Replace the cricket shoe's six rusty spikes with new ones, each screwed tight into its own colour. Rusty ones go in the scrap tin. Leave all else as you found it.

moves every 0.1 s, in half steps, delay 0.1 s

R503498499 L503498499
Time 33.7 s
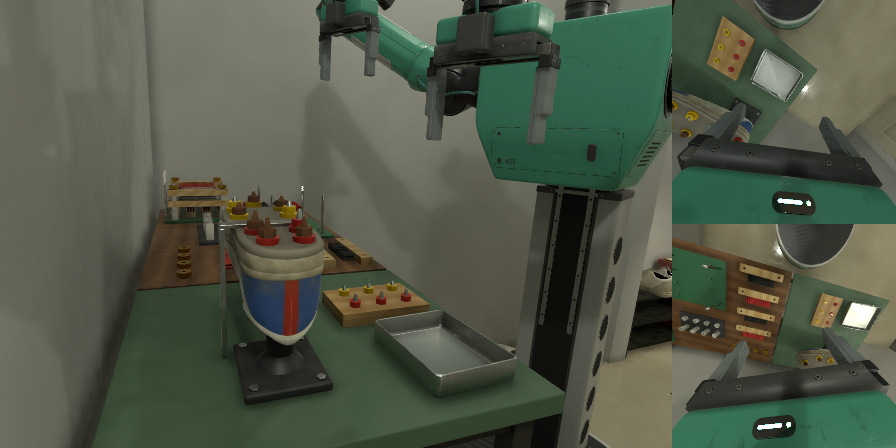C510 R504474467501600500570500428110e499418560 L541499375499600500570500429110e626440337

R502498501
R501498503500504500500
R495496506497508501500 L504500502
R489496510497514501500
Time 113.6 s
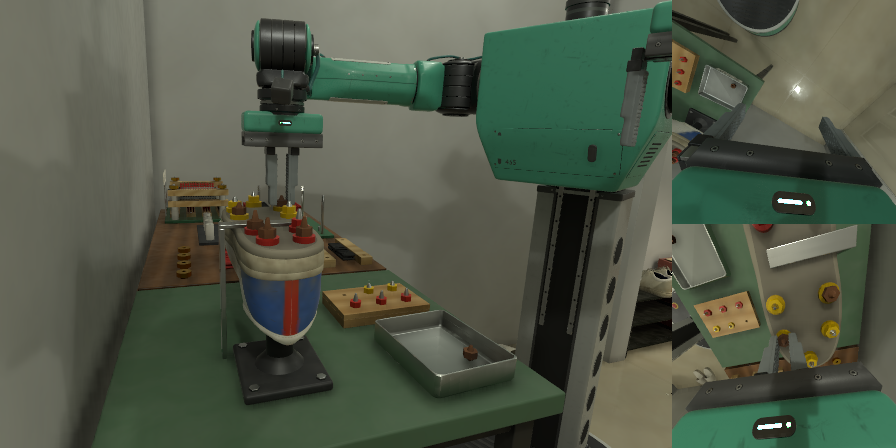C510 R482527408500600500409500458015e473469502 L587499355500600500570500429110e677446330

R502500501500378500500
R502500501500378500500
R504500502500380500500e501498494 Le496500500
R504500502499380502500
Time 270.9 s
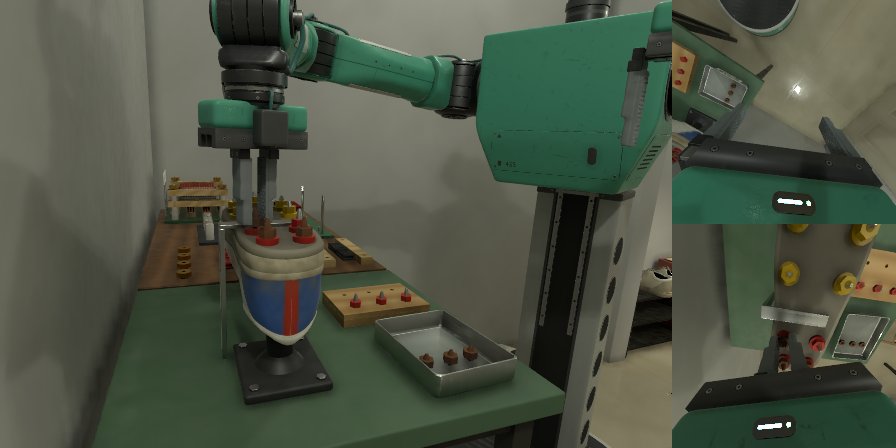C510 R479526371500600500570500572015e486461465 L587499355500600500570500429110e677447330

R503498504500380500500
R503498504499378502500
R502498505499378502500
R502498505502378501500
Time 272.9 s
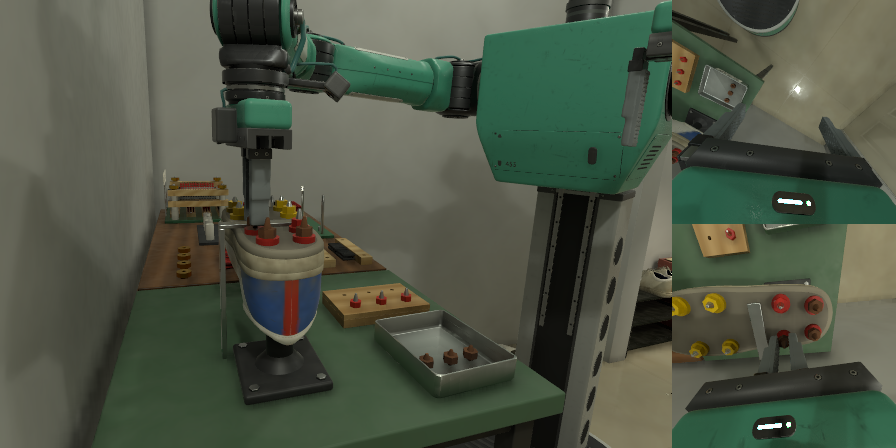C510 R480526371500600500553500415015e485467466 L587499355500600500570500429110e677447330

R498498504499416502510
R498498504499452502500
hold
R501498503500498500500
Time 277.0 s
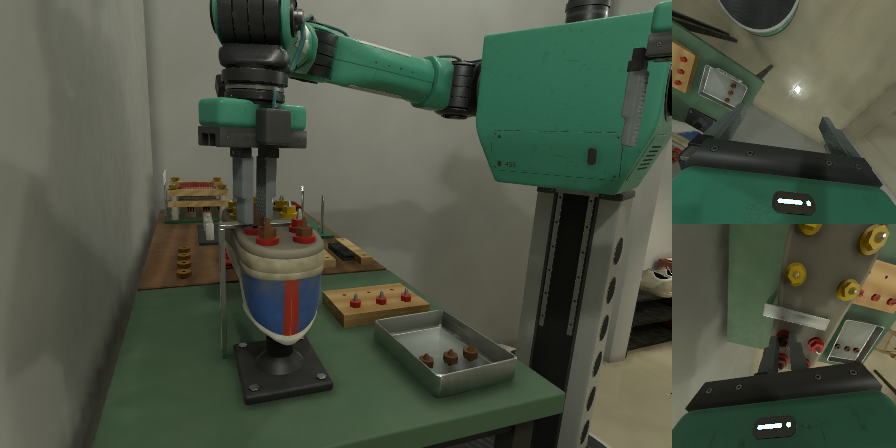C510 R479526371500600500563500578015e486462465 L587499355500600500570500429110e677447330

R503498504500384500500
R502498505500382500500
R502498505499384502500
R502498505501384503500
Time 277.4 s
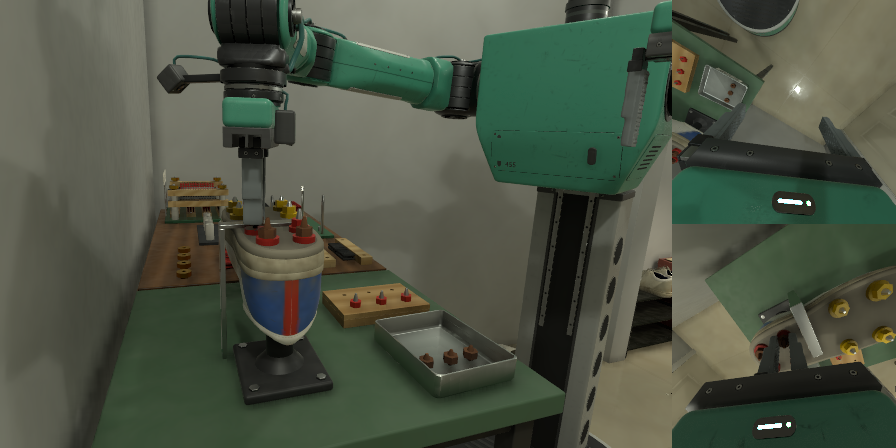C510 R479526371500600500482500598015e485464465 L587499355500600500570500429110e677447330

R502498505502382501500
R502498505502384501500e504500495
R502498505500382500500
R501498507500382500500
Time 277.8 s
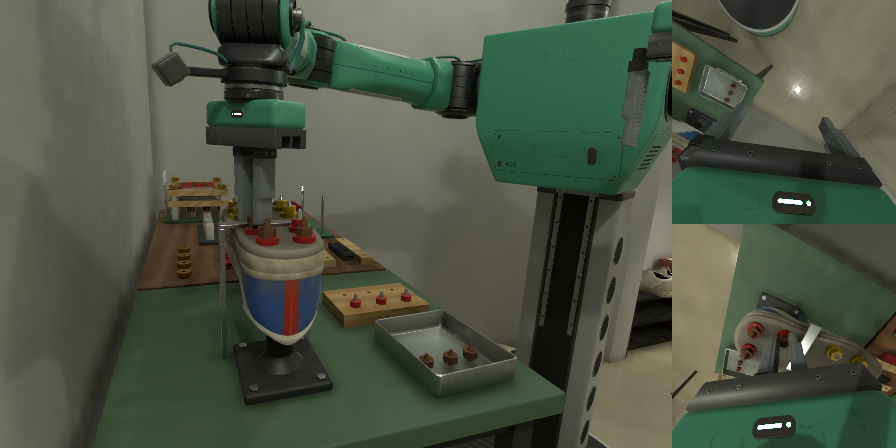C510 R479526371500600500413500550015e485465465 L587499355500600500570500429110e677447330

R501498507502384501500
R501498507501384503500
R499498506502384501500
R499498506502384501500
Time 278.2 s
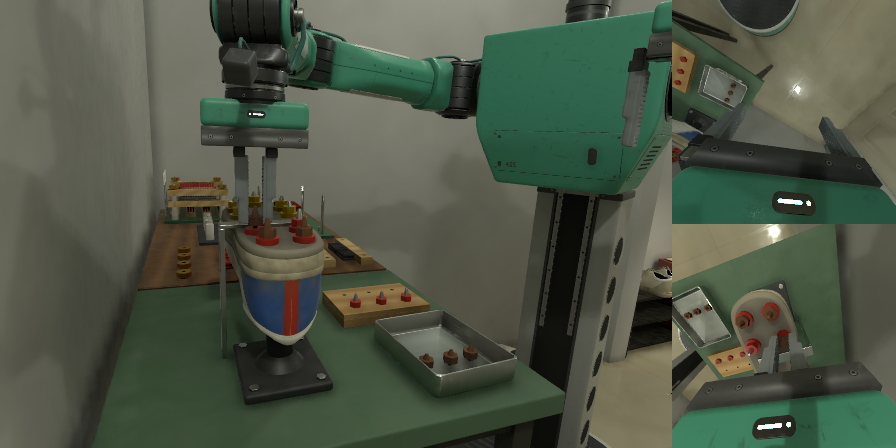C510 R479526371500600500406500466015e485465465 L587499354500600500570500429110e677447330

R499498506501384503500
R499498506499382502500
R499496506502384501500
R497496505501384503500
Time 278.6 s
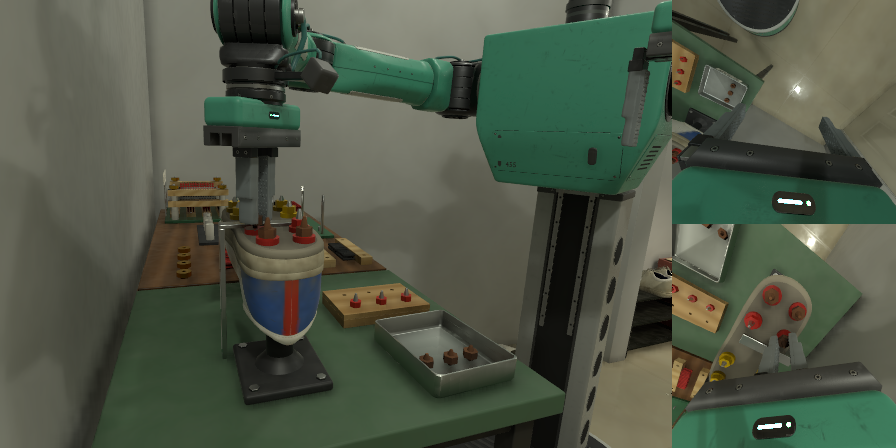C510 R479526371500600499465500406015e485467465 L587499355500600500570500429110e677447330

R497494505499384502500
R497492505499388502500
R497490505501412503500
R498492504501442503500
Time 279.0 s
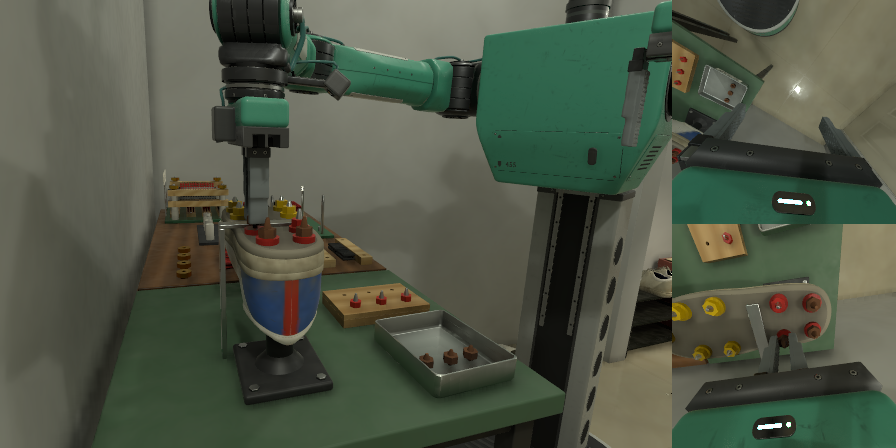C510 R479526371500600500547500412015e485467466 L587499355500600500570500429110e677447330

R501496503500470500500
hold
hold
R501498503500500500500
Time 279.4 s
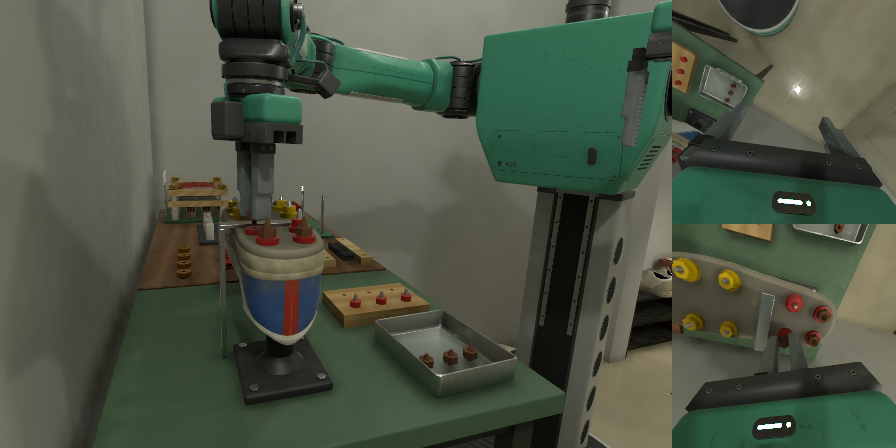C510 R479525371500600500569500428015e485467466 L587499355500600500570500429110e677447330

hold
R501494503
R501476503500502500500
R506458505498506499500
R541458515498510499500
R578474526500512500500e492480516
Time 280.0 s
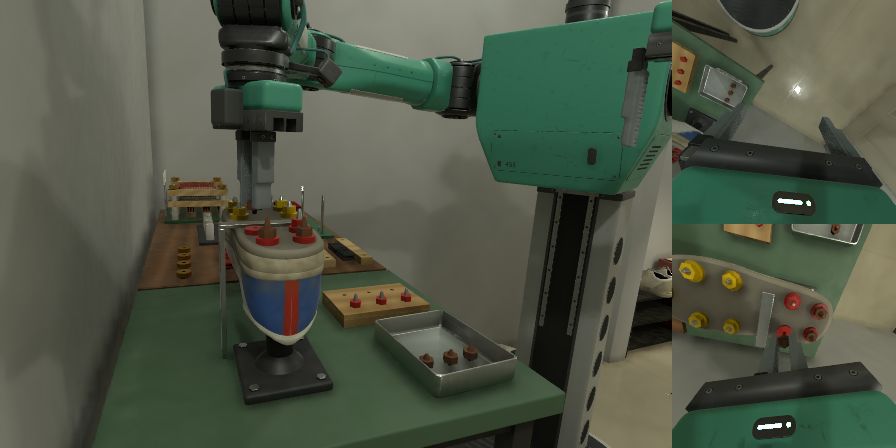C510 R480520371500600500568500427015e485465466 L587499355500600500570500429110e677447330

R603504531500512500500e491492518
R608532534500514500500
R608550534501514498500
R607556531501512498500
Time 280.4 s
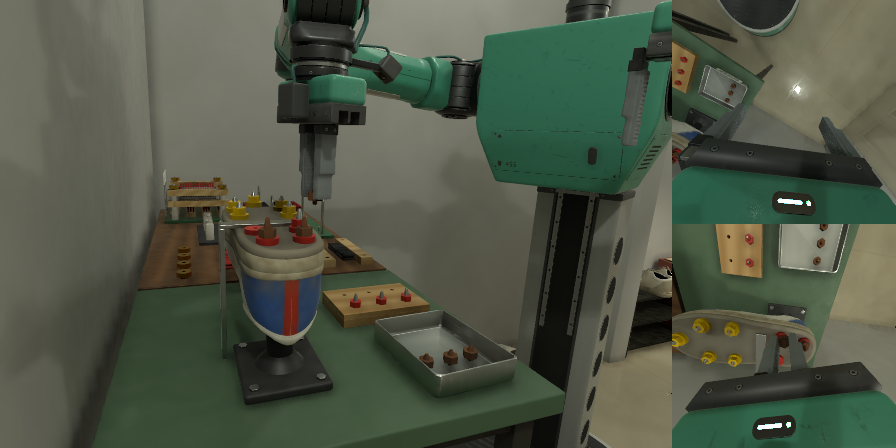C510 R499520377499600499561500421015e483463470 L587499355500600500570500429110e677447330

R604562532501512498500
R603564531501512498500
R598570531500512500500
R594574530500512500500
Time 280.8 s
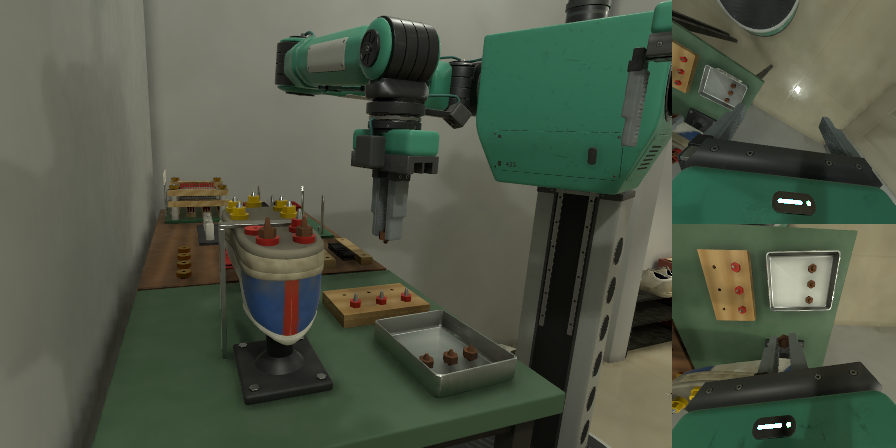C510 R521534384500600500553500415015e483469469 L587499355500600500570500429110e677447330

R583576526499514497500
R569576522499514497500
R548566516500510500500
R524552509500508500500
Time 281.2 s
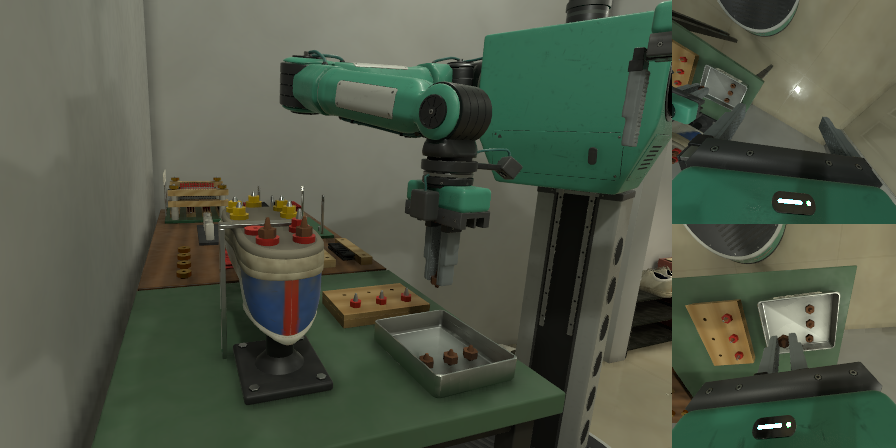C510 R539550389500600500545500410015e486478465 L587499355500600500570500429110e677447330

R509534504
R500522504
hold
R499500502
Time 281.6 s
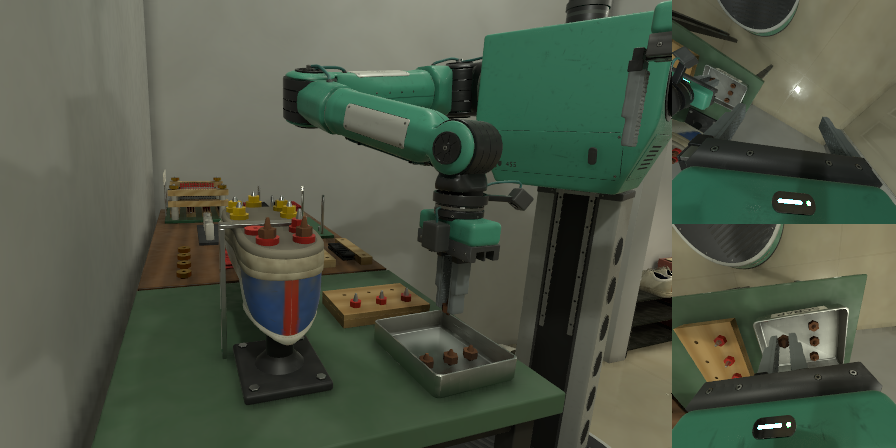C510 R543559390500600500541500409015e487483463 L587499355500600500570500429110e677447330

hold
hold
hold
R503514504
R507530503
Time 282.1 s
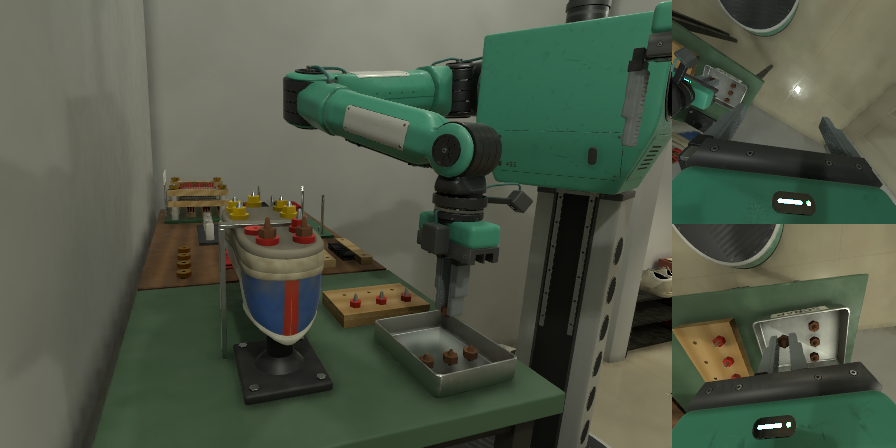C510 R543559390500600500541500409015e487483463 L587499355500600500570500429110e677447330

R507536503
R503530504
R501522503
R501516503500500500510
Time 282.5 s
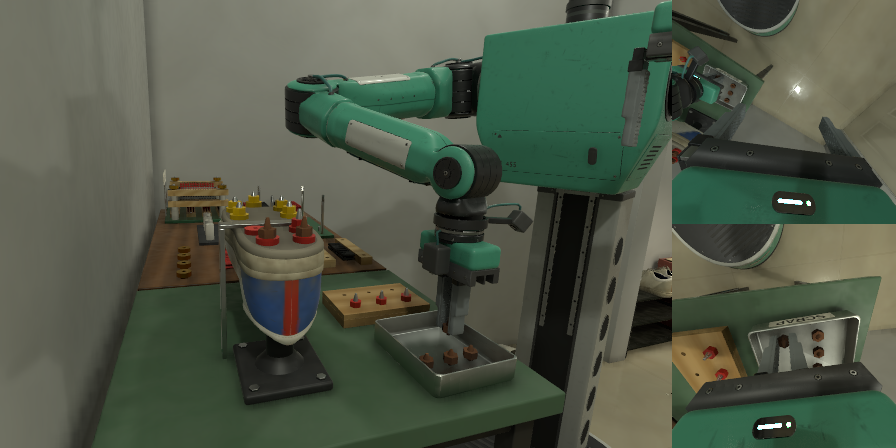C510 R544566390500600500541500409015e488487462 L587499355500600500570500429110e677447330

R501508503500500500508
hold
R499498502
hold
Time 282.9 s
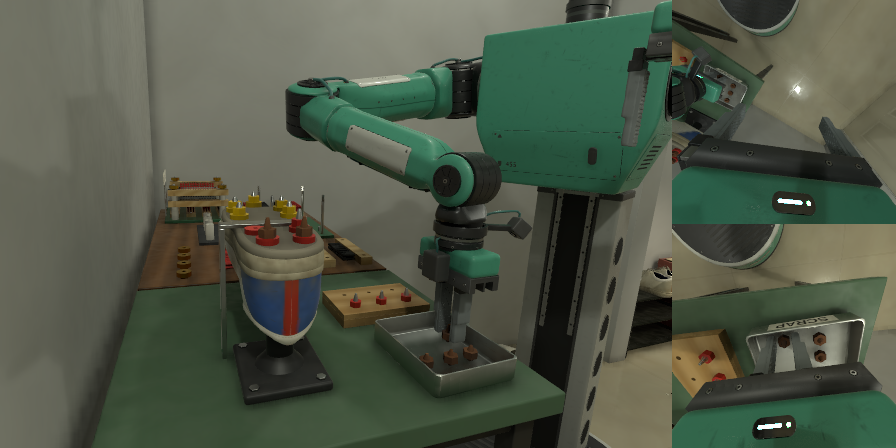C510 R544568390500600500541500409023e488489462 L587499355500600500570500429110e677447330

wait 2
R501478503e499484497
R495458506499502502500
R466448521499504502500
R435450540500504500505
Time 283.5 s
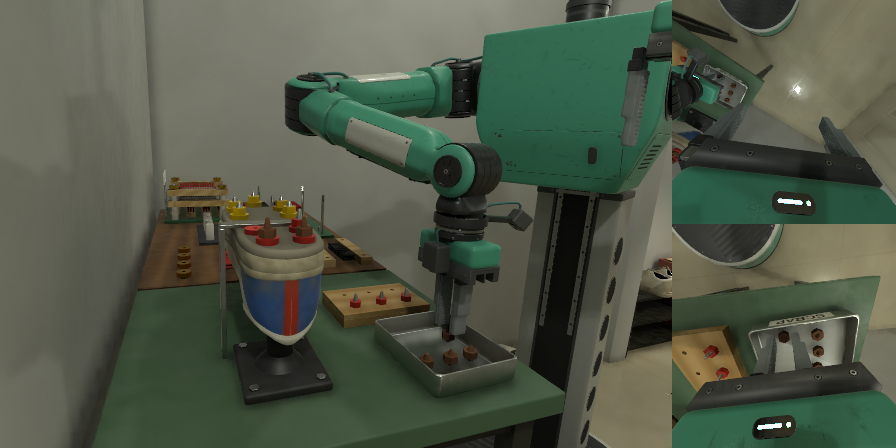C510 R543564390500600500541500409023e488485462 L587499355500600500570500429110e677447330

R412460551500504500500
R405470555500504500500
R408482554500504500500
R415492548500504500500
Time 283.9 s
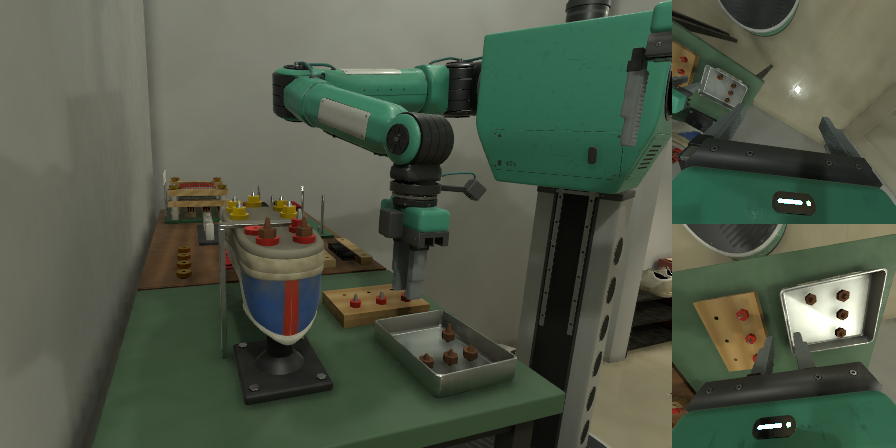C510 R526556400499600500538500408028e479479478 L587499355500600500570500429110e677447330

R436504536500504500500
R459512525
R481516513
R493514506
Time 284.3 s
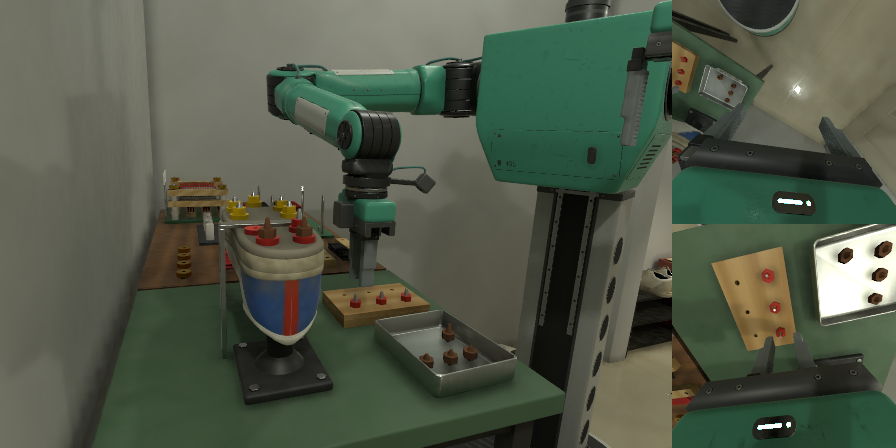C510 R512556407500600499536500407028e475479491 L587499355500600500570500429110e677447330

R499508502
hold
hold
hold
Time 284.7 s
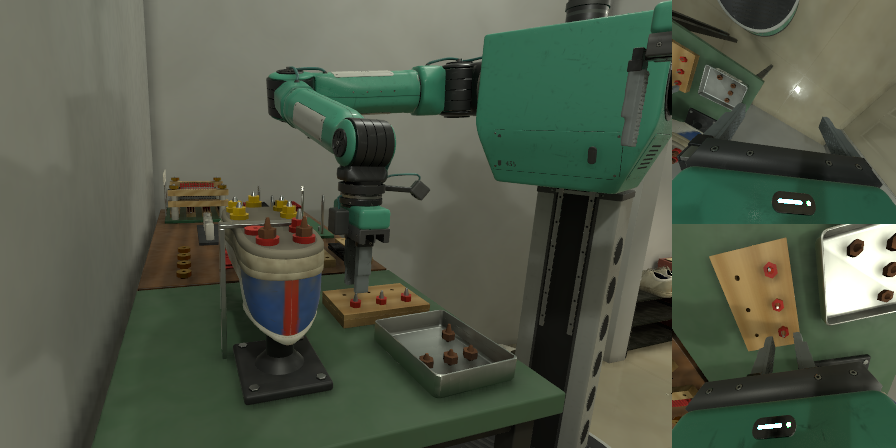C510 R511558408499600500536500407028e475480491 L587499355500600500570500429110e677447330

hold
R504512502
R503526504501498498500
R503532504
R501528503
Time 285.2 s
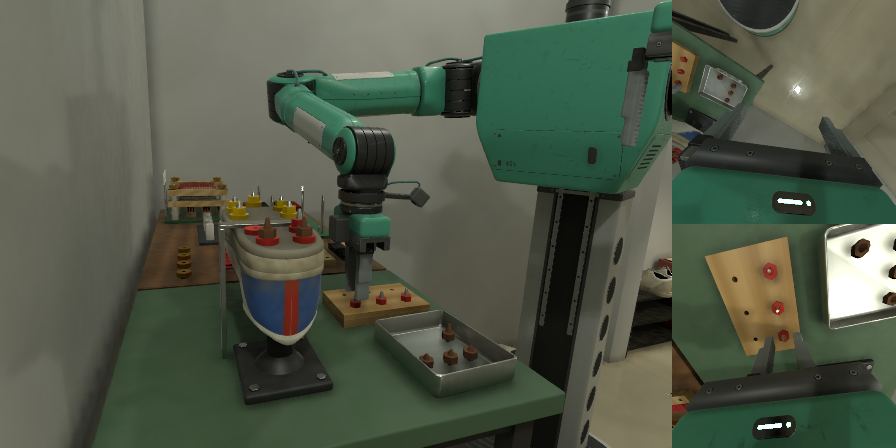C510 R511562408500600500536500407028e475482491 L587499355500600500570500429110e677447330

R501518503
R501508503
hold
hold
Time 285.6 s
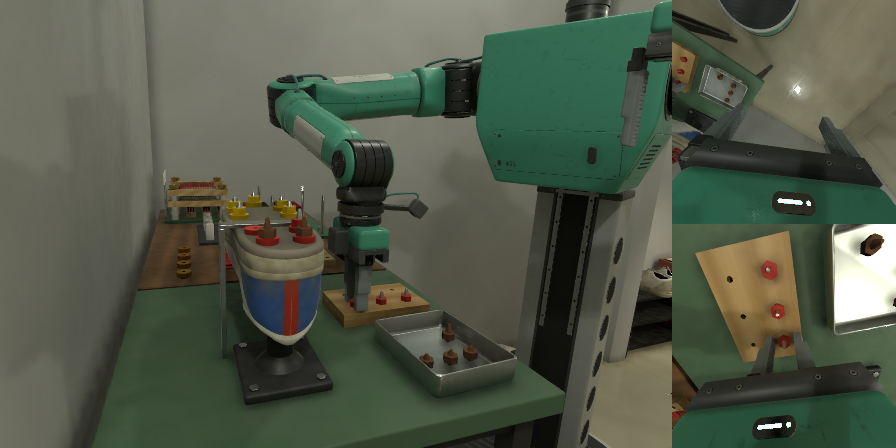C510 R511566408500600500536500407028e475484490 L587499355500600500570500429110e677447330

R500498500500500500472
Re501494494
hold
hold
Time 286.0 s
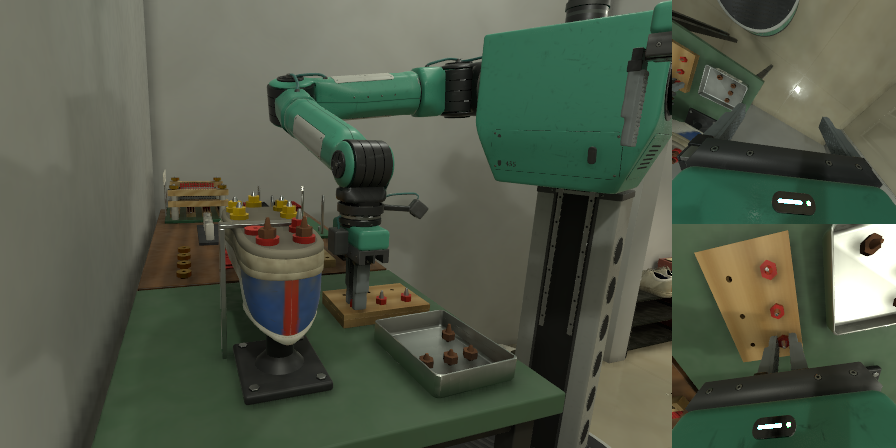C510 R511566408500600500536500407015e476483490 L587499355500600500570500429110e677447330

hold
hold
R501478503500496500500
R501456503500492500500
R499426497499490502500
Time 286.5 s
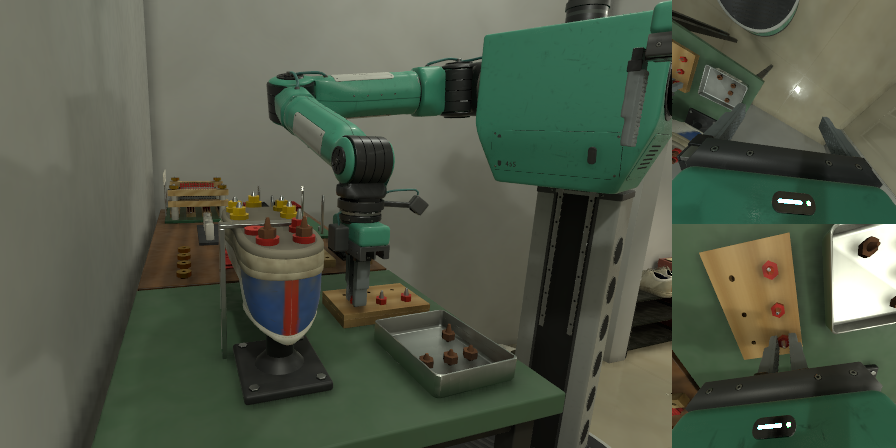C510 R511563408500600500538500408015e475482490 L587499355500600500570500429110e677447330

R494404493500488500500
R482392482500486500500
R474394472500484500500
R464402459500486500500
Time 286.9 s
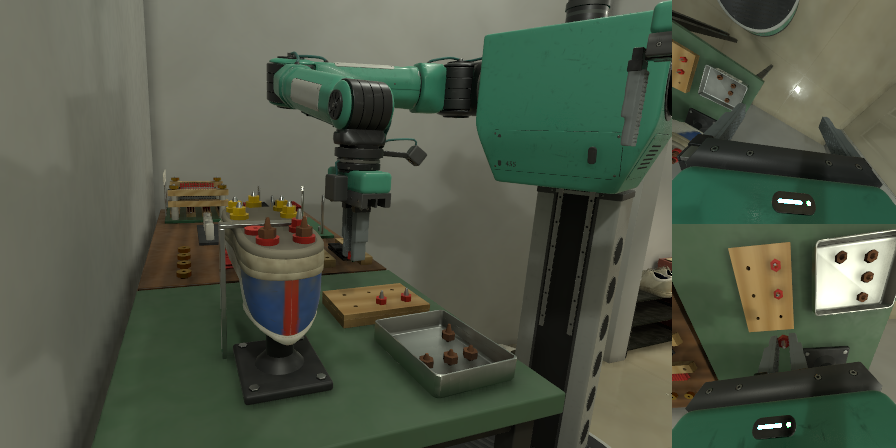C510 R509543405500600500547500412015e475473491 L587499355500600500570500429110e677447330

R455410450500486500500
R448418442500486500500e514462462
R442426437500486500500e518466453
R436438430499486502500e523474442
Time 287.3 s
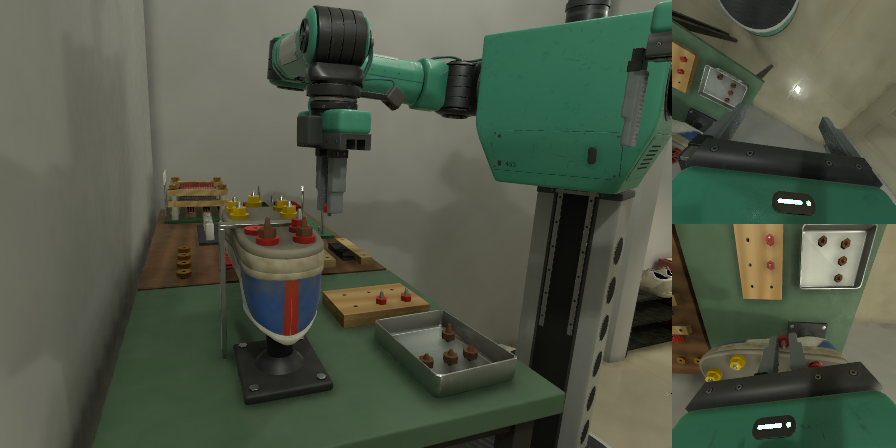C510 R498524393501600500556500417015e476464485 L587499355500600500570500429110e677447330

R433452426499484502500
R434468429499484502500
R440486436499486502500
R455506454499490502500
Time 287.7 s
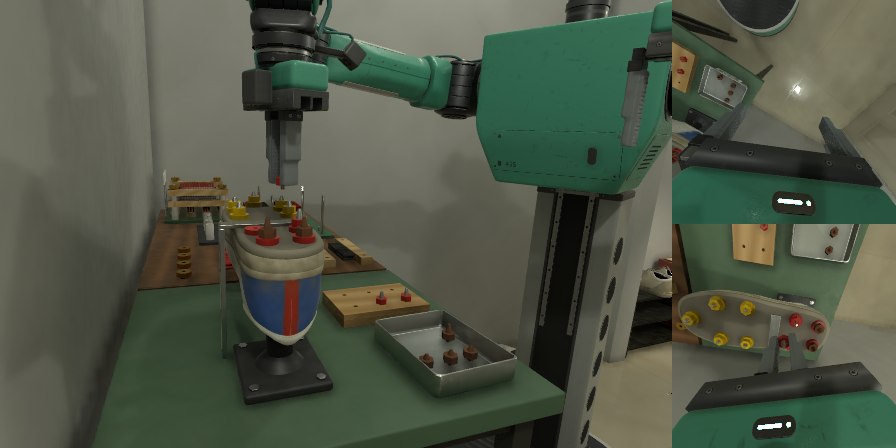C510 R484516377501600501565500424015e482460472 L587499355500600500570500429110e677447330

R474520475499492502500
R488524492
R497518501497498501500
hold
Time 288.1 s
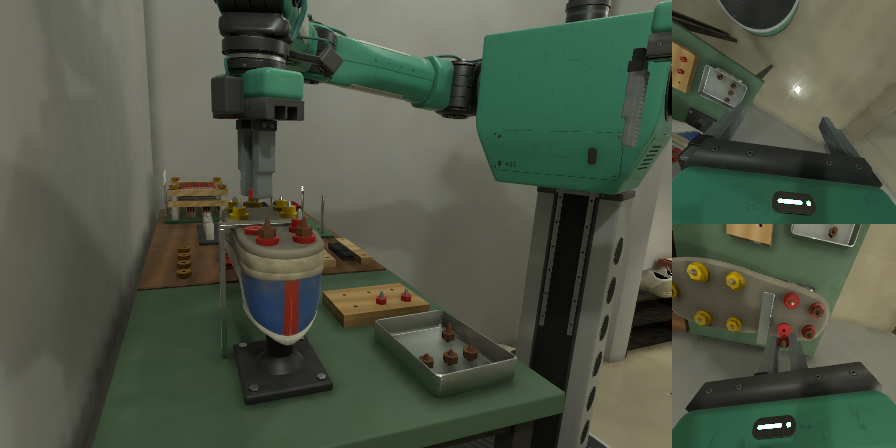C510 R479519371500600500569500428015e486462465 L587499355500600500570500429110e677447330

R501502503
hold
hold
hold
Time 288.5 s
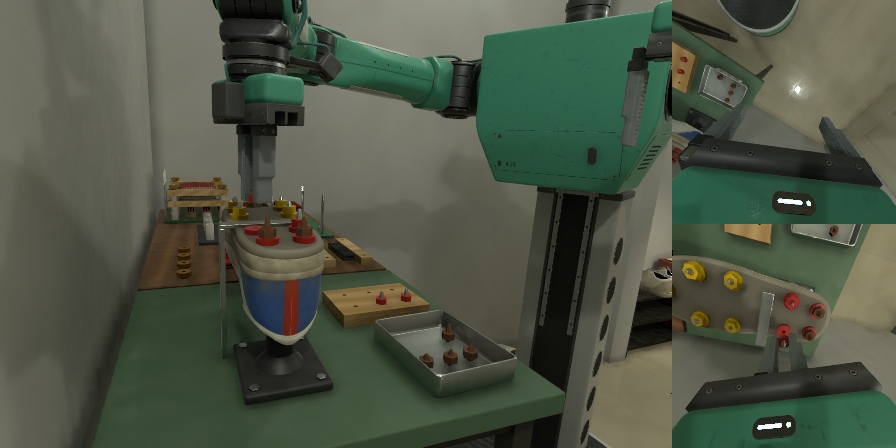C510 R480520371500600500569500428015e485463465 L587499355500600500570500429110e677447330

hold
R500508504
R498518504
R499522502
R499520502
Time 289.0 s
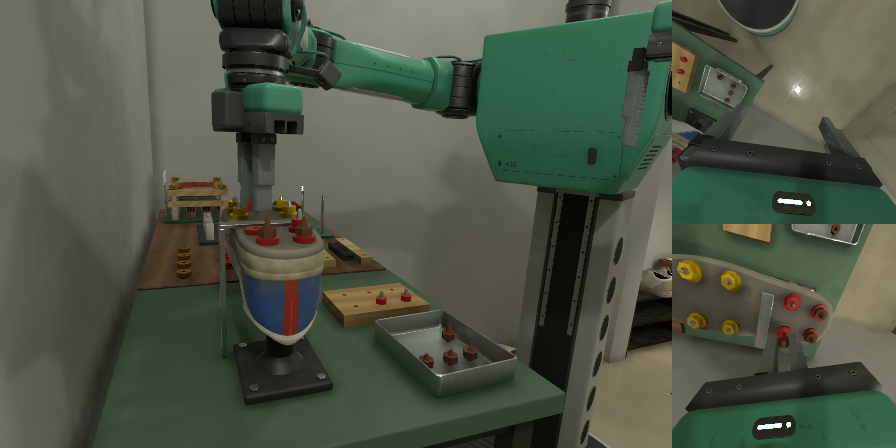C510 R479523371500600500569500428015e485464466 L587499355500600500570500429110e677447330

R501516503502500501500
R501510503
R501506503
R500504504498508499500
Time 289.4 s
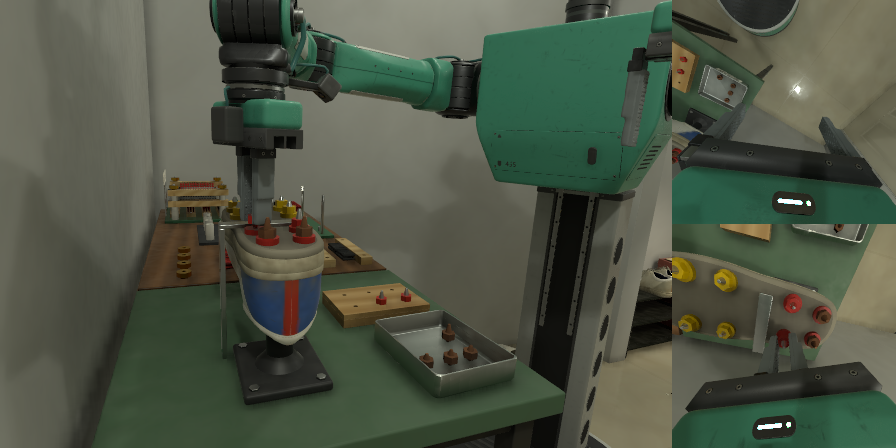C510 R479526371500600501569501428015e485466465 L587499355500600500570500429110e677447330

R501502503498548499500
R501502503500592500500
R501502503500614500500
R501502503498618499500
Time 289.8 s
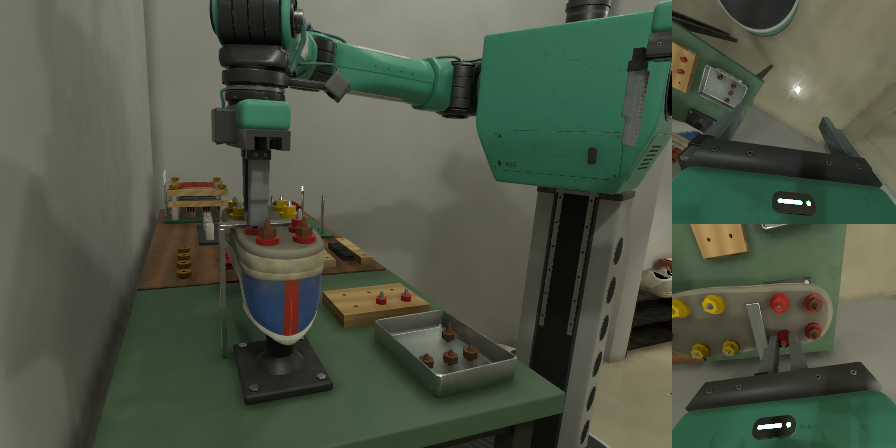C510 R479526371500600501531501405015e485466465 L587499355500600500570500429110e677447330

R501502503498618499500
R500502504498618499500e502496496
R500502504498618499500
R500502504498618499500
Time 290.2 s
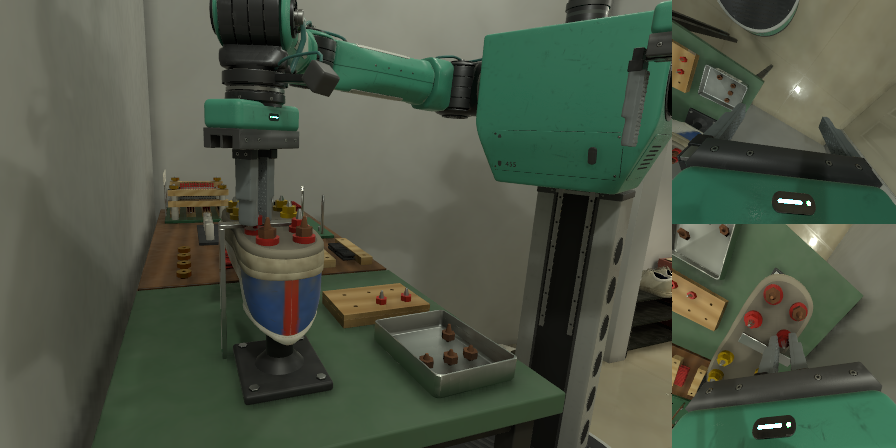C510 R479526371500600500448500415015e486465465 L587499355500600500570500429110e677447330

R501502503498620499500
R501502503498620499500
R501502503500618500500
R500502504500618500500
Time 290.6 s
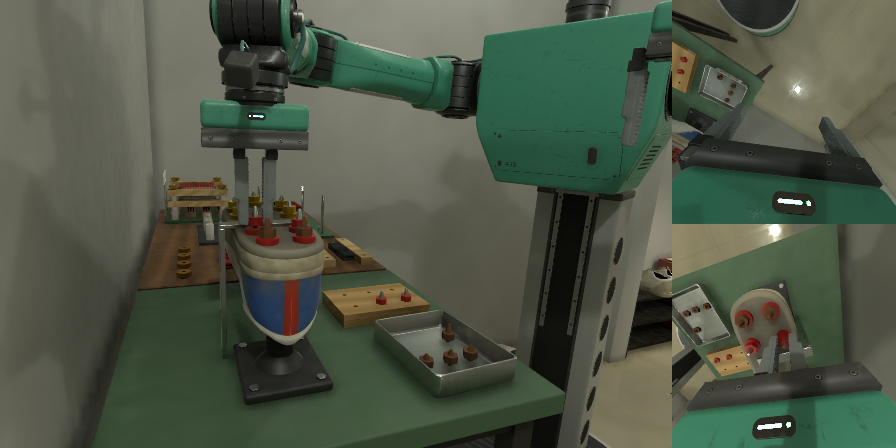C510 R479526371500600500401500485015e486464465 L587499355500600500570500429110e677447330

R500502504498618499500e502496496
R500502504498618499500
R501502503498618499500
R503502504498618499500
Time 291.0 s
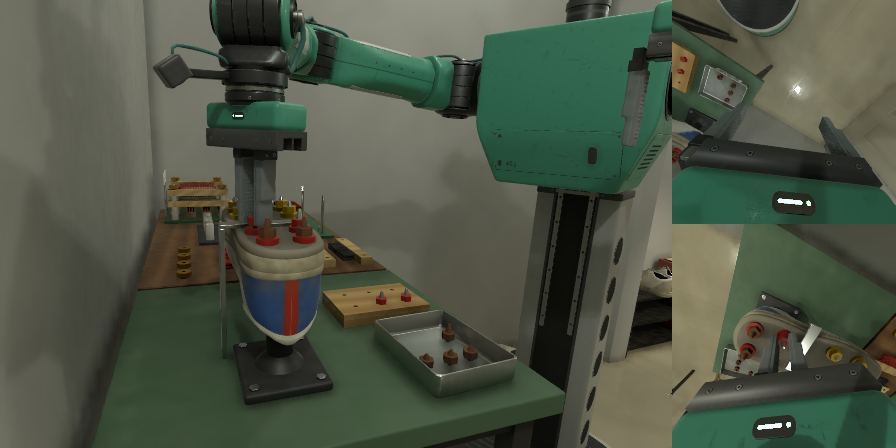C510 R479527371500600500425500566015e486463465 L587499355500600500570500429110e677447330

R503502504498618499500
R503502504499618497500
R503502504499618497500e505490494
R503500504498618499500
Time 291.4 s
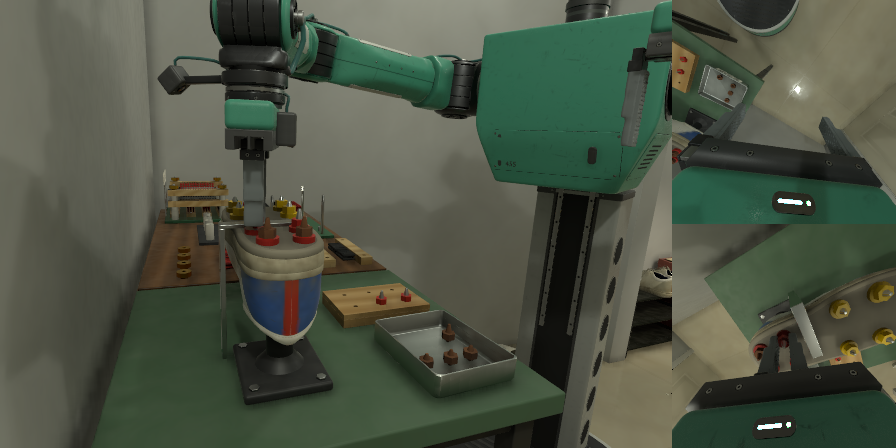C510 R479527371500600500502500600015e486462465 L587499355500600500570500429110e677447330

R501500503500618500500
R501498503499614497500
R501496503498590499500
R501494503500558500500
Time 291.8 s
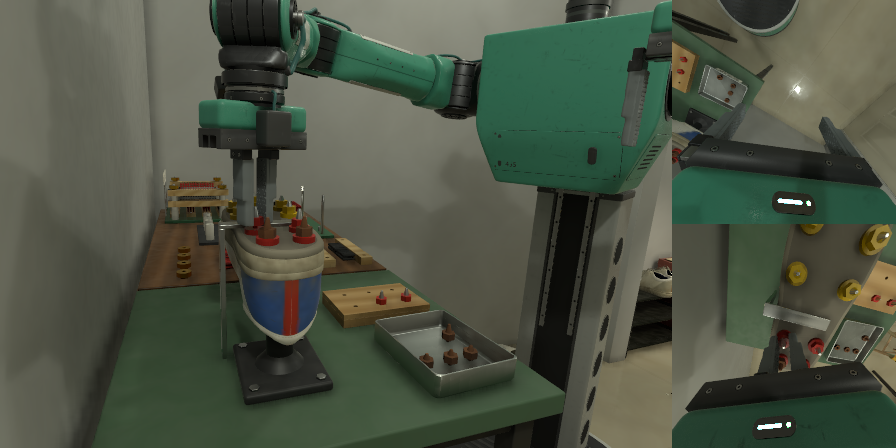C510 R479527371500600500576500565015e486459464 L587499355500600500570500429110e677447330

R501492503500530500500
hold
hold
R501494503500500500510
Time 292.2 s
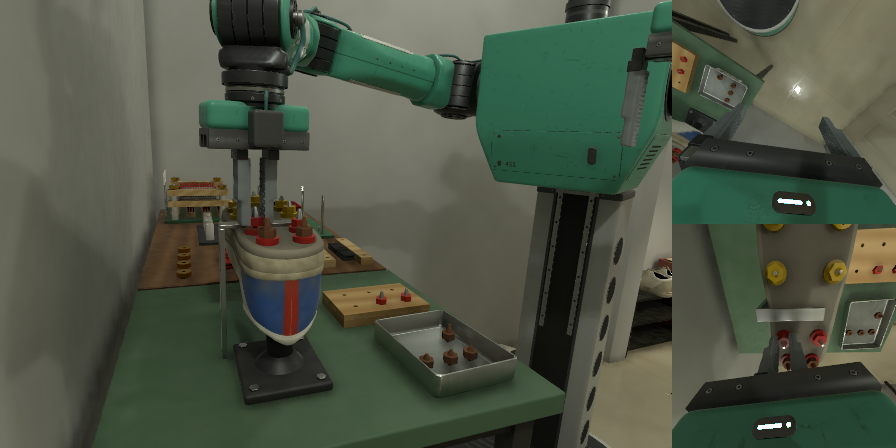C510 R479527371500600501587500549015e487459464 L587499355500600500570500429110e677447330

R501496503
hold
hold
hold
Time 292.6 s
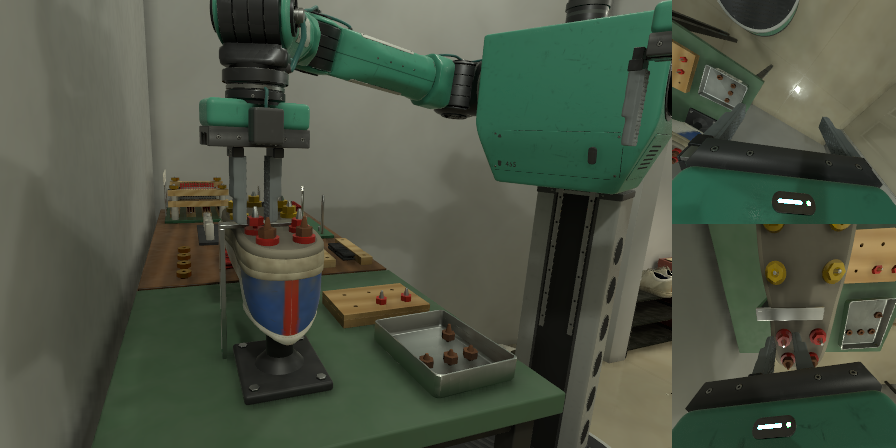C510 R479526371500600500587500549025e487458464 L587499355500600500570500429110e677447330

hold
hold
hold
R501498503500450500500
R501498503500400500500
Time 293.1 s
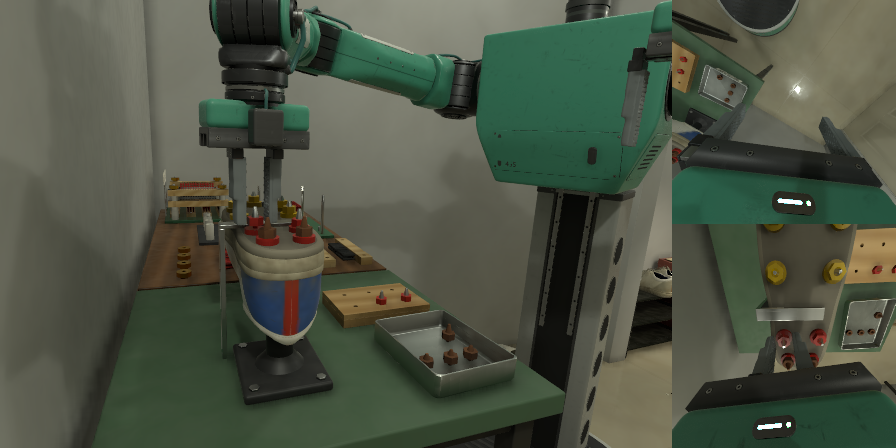C510 R479526371500600501587500549025e487459464 L587499355500600500570500429110e677447330

R500500504500380500500
R500500504500380500500
R501498503500378500500
R501498503499380502500
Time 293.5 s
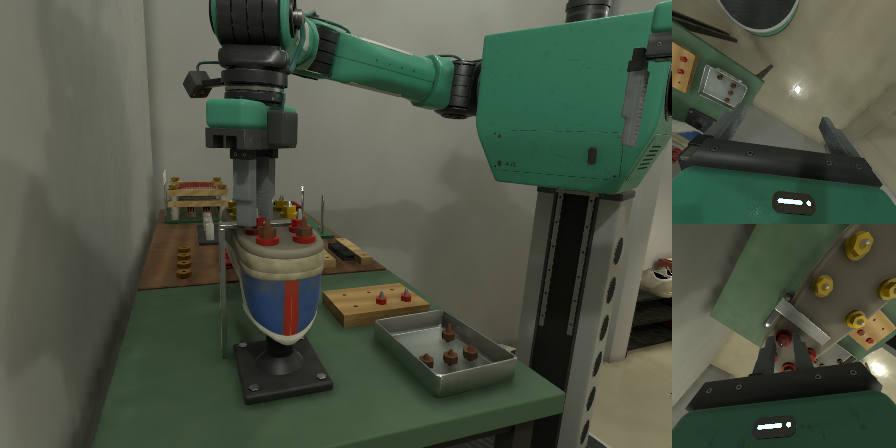C510 R479526371500600501525499597025e486461464 L587499355500600500570500429110e677447330

R501498503499380502500
R500498504500380500500
R500498504500378500500
R501498503500378500500
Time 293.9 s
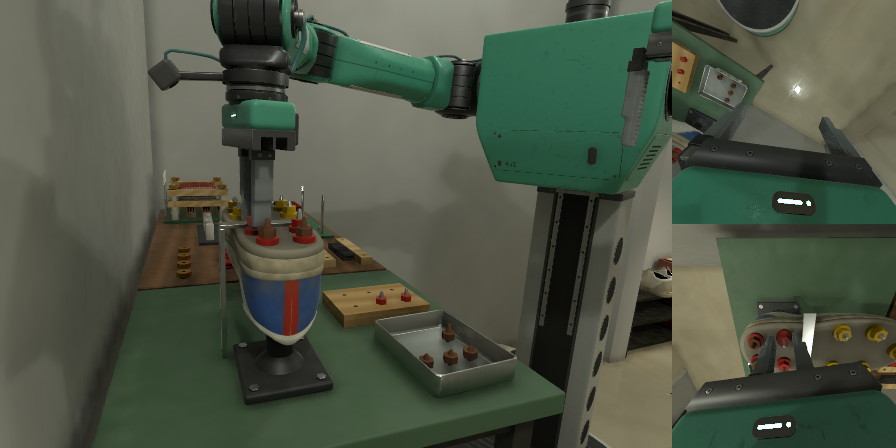C510 R479526371500600500440500580025e486463465 L587499355500600500570500429110e677447330

R501498503500380500500
R501498503499378502500
R501498503499378502500e503500495
R500498504502380501500
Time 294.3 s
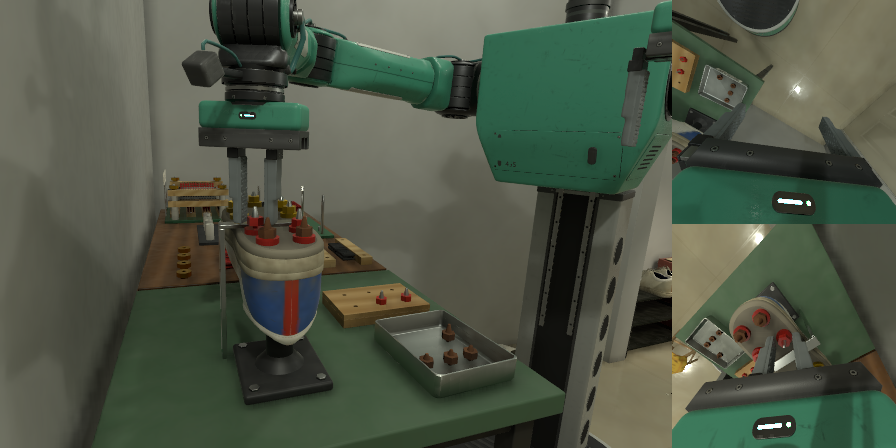C510 R479526371500600500400500502025e485464465 L587499355500600500570500429110e677447330

R499498502500380500500
R501500503500378500500
R500498504500378500500
R500498504500380500500
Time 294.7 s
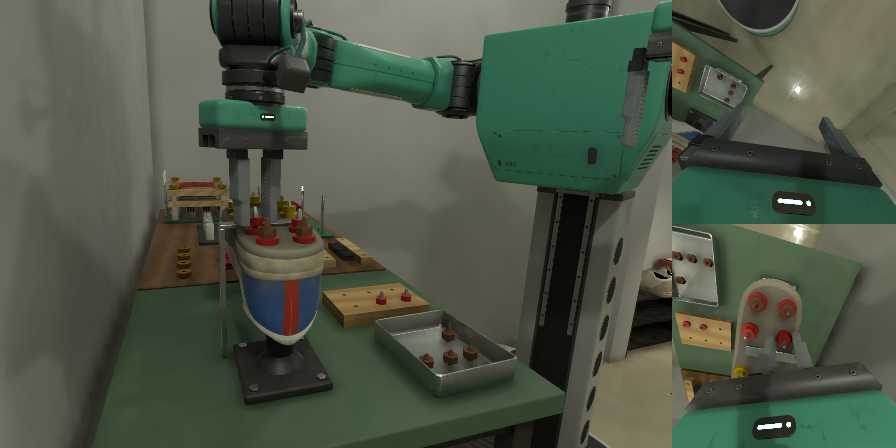C510 R479527371500600500436500423025e485465465 L587499355500600500570500429110e677447330

R499498502500380500500
R501498503499378502500
R501498503499378502500
R501498503502382501500
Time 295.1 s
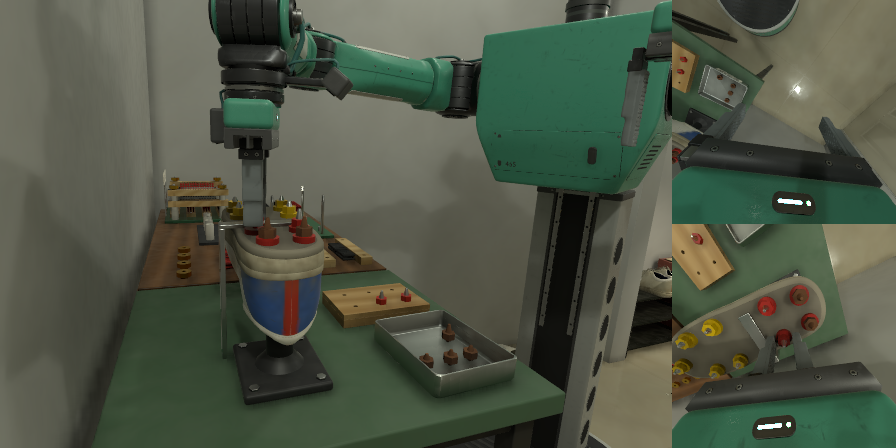C510 R479526371500600500520500402025e485466465 L587499355500600500570500429110e677447330

R501498503502396501500
R501498503500416500500
R500498504500452500500
R500498504500482500475
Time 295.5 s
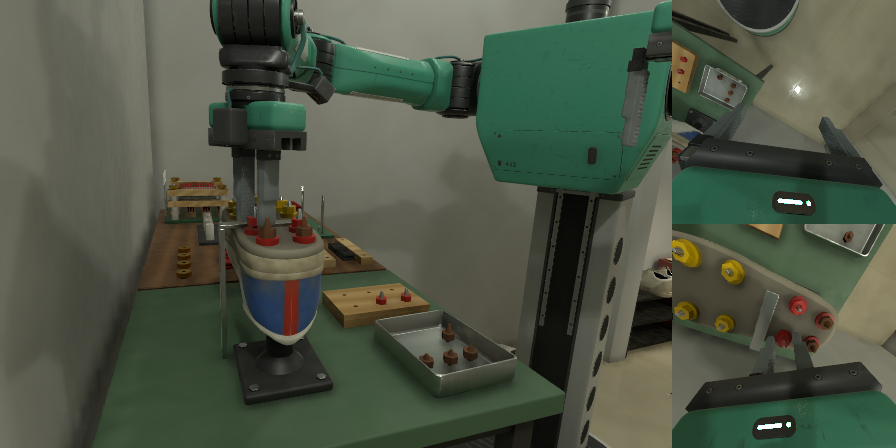C510 R479526371500600500582500443025e485467465 L587499355500600500570500429110e677447330

hold
hold
hold
hold
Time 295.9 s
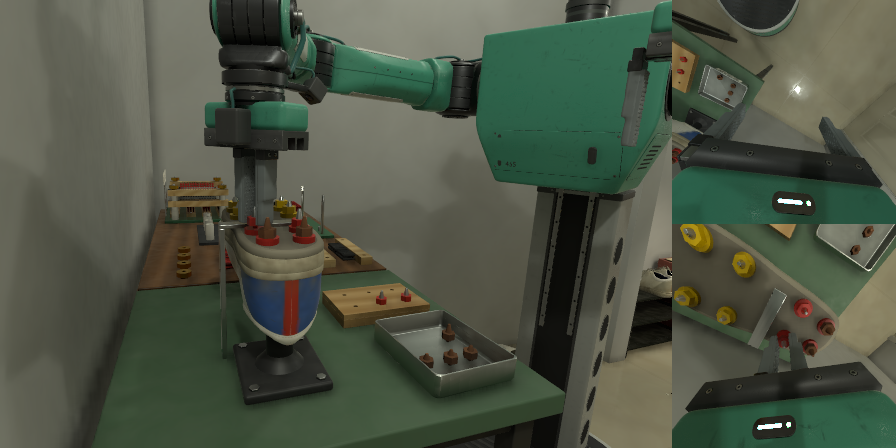C510 R479526371500600500587500450015e485467465 L587499355500600500570500429110e677447330

hold
R501498503500550500500
R501498503500600500500e504494495
R501498503498620499500
R501498503498622499500
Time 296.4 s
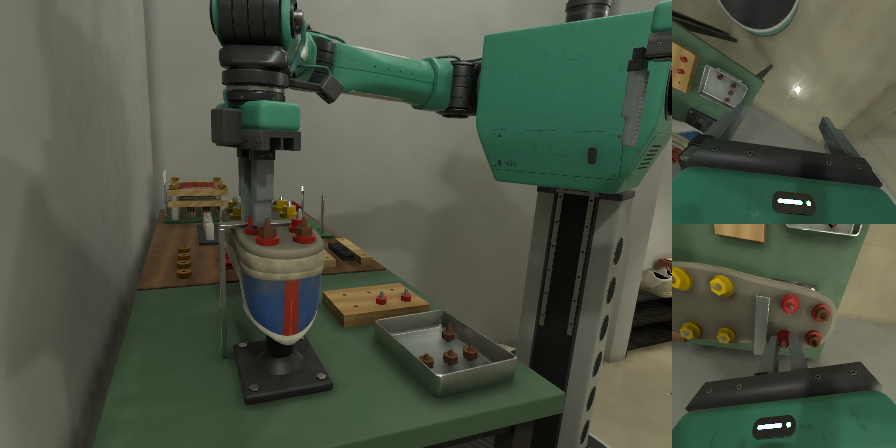C510 R479526371500600500555500416015e485466465 L587499355500600500570500429110e677447330

R501498503500622500500
R501498503498622499500
R500498504498620499500
R500498504498620499500
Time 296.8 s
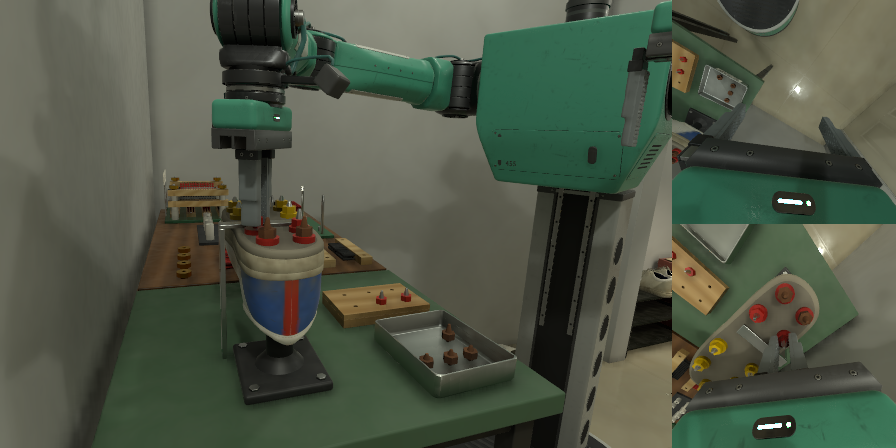C510 R479527371500600500468500405015e485466465 L587499355500600500570500429110e677447330

R500498504498622499500
R500498504498622499500e503492493
R500498504500622500500
R500498504500620500500
